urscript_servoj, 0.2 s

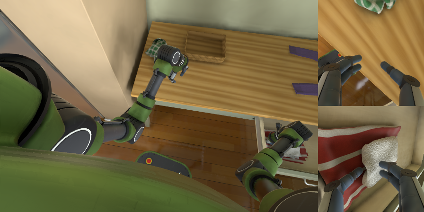R joints 35 17 68 2 -88 44, 491 -577 667, 11 -59 -80, 15 -78 60, 37, tips 0 -28 146, 12 26 147, -12 26 147. L joints -10 14 104 15 -78 158, 592 101 856, 5 0 -100, 82 -56 4, 43, tips 0 31 145, 12 -29 147, -12 -29 146. Torso joints 560. Base. Head 21 65. Camera 90 20 1543, 39 15 -91, 36 -93 0
servoj([0.6157, 0.2973, 1.1914, 0.0344, -1.5286, 0.7622]) # right
rq_move(180) # right
set_thumb([0.000, -0.028, 0.146]) # right
set_index([0.012, 0.026, 0.147]) # right
set_middle([-0.012, 0.026, 0.147]) # right
servoj([-0.1757, 0.2449, 1.8209, 0.2689, -1.3697, 2.7497]) # left
rq_move(168) # left
set_thumb([0.000, 0.031, 0.145]) # left
set_index([0.012, -0.029, 0.147]) # left
set_middle([-0.012, -0.029, 0.146]) # left
set_torso([0.560])
set_base([0.000, 0.000, 0.0000])
set_head([0.3645, 1.1369])

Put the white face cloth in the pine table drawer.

servoj([0.6000, 0.2627, 1.2958, 0.0348, -1.5984, 0.7803]) # right
rq_move(181) # right
set_thumb([0.000, -0.028, 0.145]) # right
set_middle([-0.012, 0.026, 0.146]) # right
rq_move(169) # left
set_base([0.000, 0.000, 0.0001])
